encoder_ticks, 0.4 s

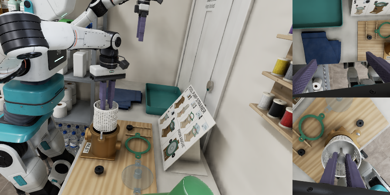R joints 128 42 -113 113 -63 84 -64, 395 -174 239, 0 0 -100, -79 -61 0, 20. L joints 139 21 -117 48 -51 115 -150, 500 240 473, 0 0 -100, 9 -100 0, 128. Torso joints 351. Base. Camera 489 -868 602, 8 91 -40, 99 -3 14
3508,2524,764,3329,1335,3001,1316,20,3629,2288,712,2593,1464,3358,337,128,351,0,0,2048

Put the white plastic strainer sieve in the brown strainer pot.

3478,2527,751,3349,1300,2971,1325,10,3629,2288,712,2593,1464,3358,337,128,351,0,0,2048
